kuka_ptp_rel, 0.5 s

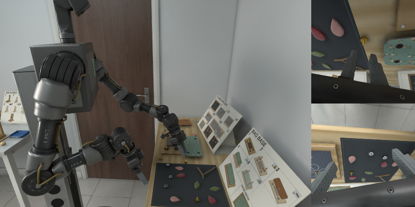R joints -23 10 -11 134 5 -88 7, 321 -243 135, 38 2 -93, -5 100 0, 110. L joints 36 -5 -42 55 -33 -53 34, 593 -57 69, 33 -30 -89, 67 74 0, 24. Torso joints 924. Base. Camera 257 -917 714, 18 92 -34, 98 -20 -2

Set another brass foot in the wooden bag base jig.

R: PTP_REL {A1 -0.02, A2 -0.29, A3 0.21, A4 -0.10, A5 0.58, A6 0.05, A7 -0.91}
L: PTP_REL {A1 0.98, A2 -1.49, A3 -1.42, A4 -5.49, A5 3.02, A6 3.51, A7 -2.11}
